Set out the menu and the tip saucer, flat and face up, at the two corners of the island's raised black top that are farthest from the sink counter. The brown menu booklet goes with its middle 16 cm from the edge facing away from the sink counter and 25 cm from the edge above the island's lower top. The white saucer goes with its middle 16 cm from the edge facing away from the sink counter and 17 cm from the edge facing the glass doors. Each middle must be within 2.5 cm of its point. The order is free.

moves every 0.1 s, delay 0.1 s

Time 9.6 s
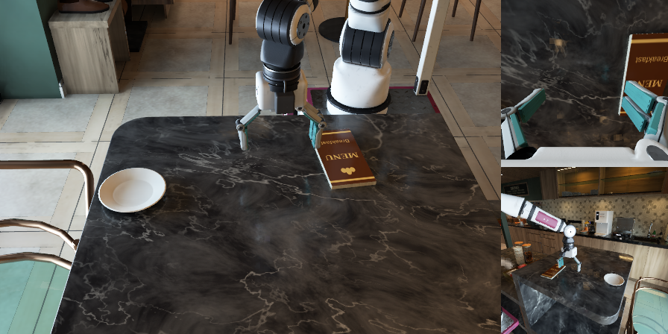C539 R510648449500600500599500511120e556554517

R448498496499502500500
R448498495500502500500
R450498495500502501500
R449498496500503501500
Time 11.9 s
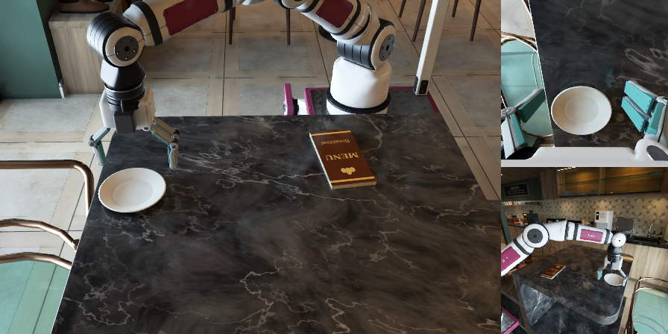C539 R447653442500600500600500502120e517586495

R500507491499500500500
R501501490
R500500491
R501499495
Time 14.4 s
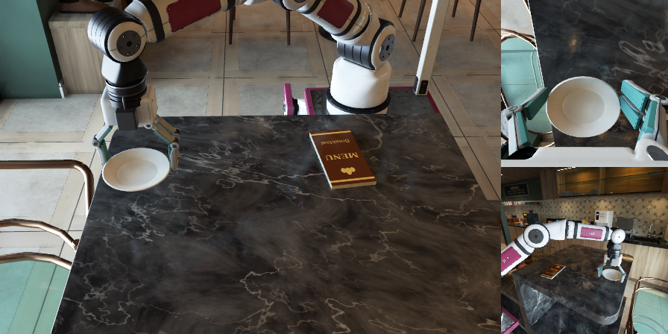C539 R450649440500600500600500502112e518585495

R530497531
R532496533
R531497531
R525502524
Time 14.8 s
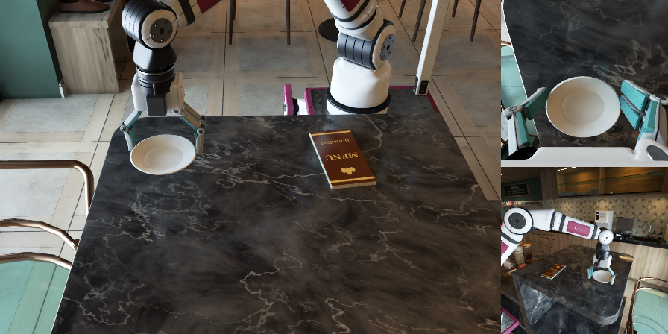C539 R462649452500600499600500502112e530569504

R517507517
R509513509
R503517504
R501516502
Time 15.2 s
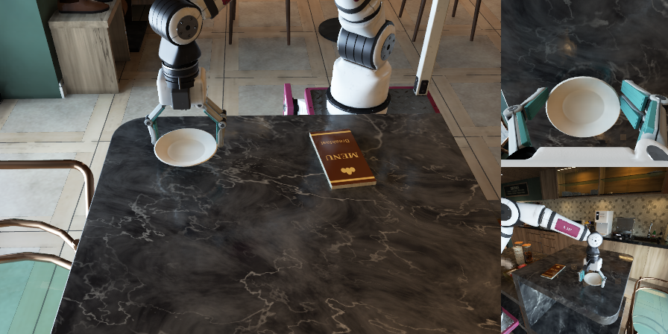C539 R469652459500600500600500502112e536564510

R501509501500500500514
R501504501
hold
hold
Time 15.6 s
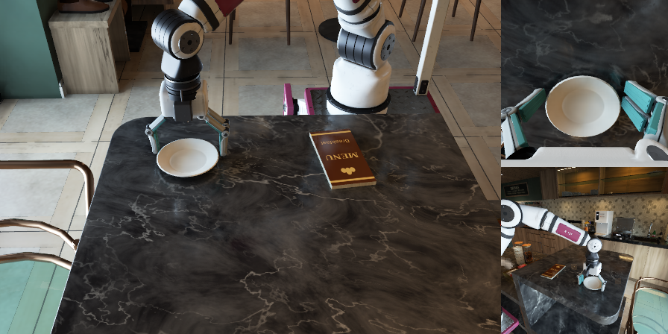C539 R470658459500600500600500502120e535565508

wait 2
R500490504
R500482508
R500473513
R500468516
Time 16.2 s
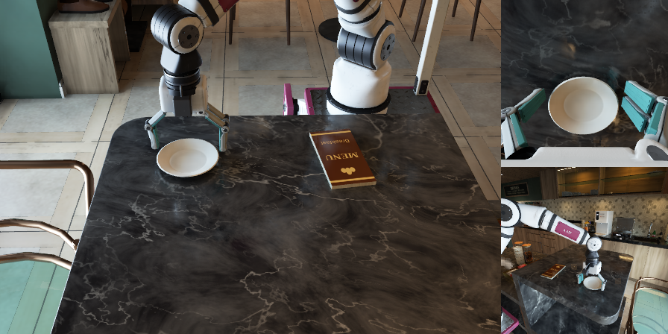C539 R469656460500600500600500502120e535564510

R500461520
R500459520
R500461519
R499465517
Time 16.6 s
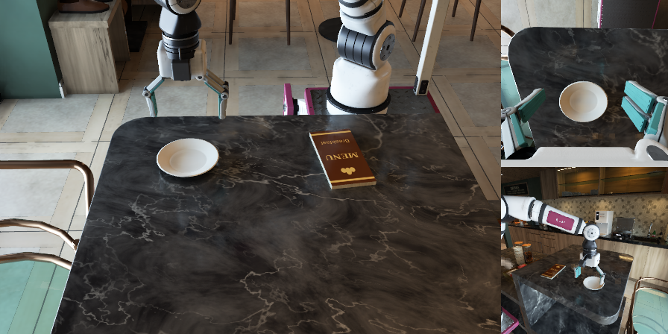C539 R469640468500600500600500502120e539559517

R499472514
R500481510
R501491505
hold
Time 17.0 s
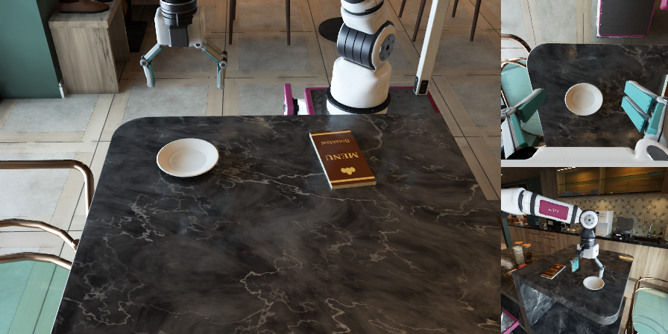C539 R469628474500600500600500502120e542556522

hold
hold
hold
hold
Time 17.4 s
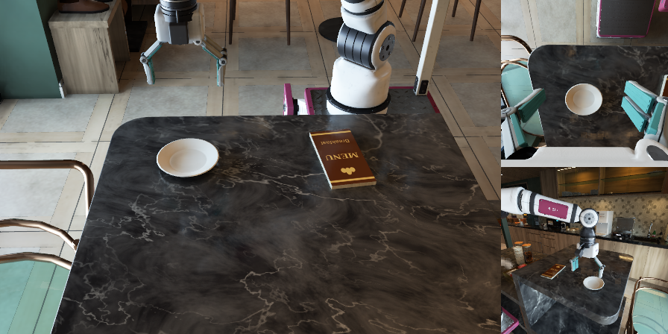C539 R469628474500600500600500502120e542556522

hold
hold
hold
hold
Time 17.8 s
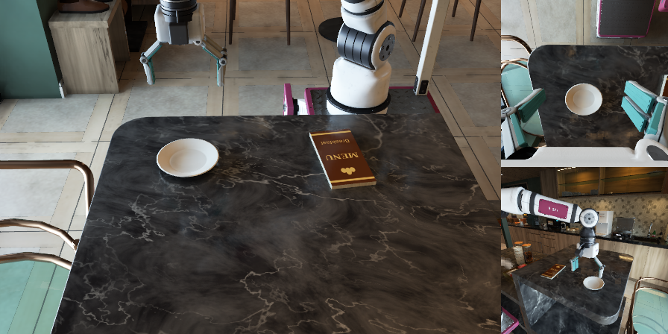C539 R469628474500600500600500502120e542556522

done
